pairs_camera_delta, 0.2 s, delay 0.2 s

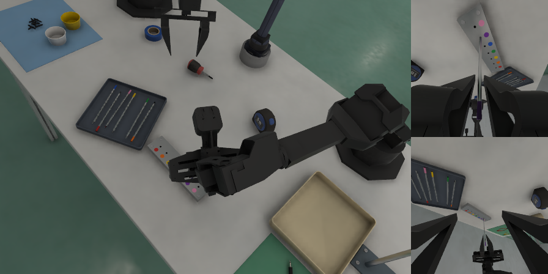R -56 -223 779, -6 92 38, 99 -1 17, 66. L -20 49 667, -27 -7 96, -96 13 -26, 13. Camera 713, 14 -53 -84

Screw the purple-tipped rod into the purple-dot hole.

R: position x=+0 y=+0 z=+0 rotation rx=+0.1 ry=-0.1 rz=+0.0 | L: position x=-1 y=-2 z=-1 rotation rx=-1.9 ry=-2.9 rz=-10.4 grip=+9
